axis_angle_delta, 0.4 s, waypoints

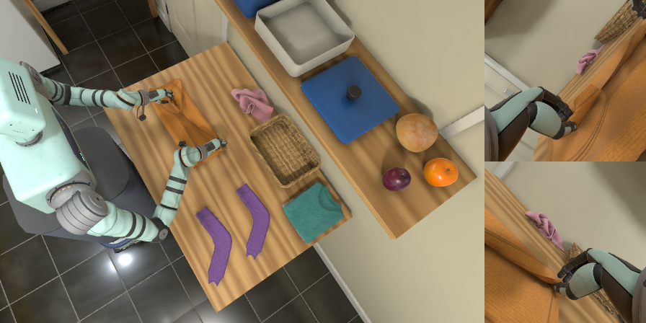R 548 -153 28, 41 0 -91, 91 0 41, 9, tips 13 29 104, 18 51 105, 3 51 105. L 462 151 35, 41 0 -91, -91 0 -41, 10, tips 12 -29 104, 18 -51 105, 3 -52 105. Base. Camera 310 -543 1221, 23 22 -95, 85 -53 8

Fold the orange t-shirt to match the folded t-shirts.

right position: -0.8 0.1 0.1; rotation: 0.01 1.00 0.00 10.6; gripper: 2.4; thumb: 0.0 -0.9 0.0; index: 0.0 0.8 0.0; middle: 0.0 0.7 0.0
left position: -0.9 0.0 0.1; rotation: 0.00 1.00 0.00 10.6; gripper: 2.7; thumb: 0.1 1.0 0.0; index: 0.0 -0.8 0.0; middle: 0.0 -0.8 0.0
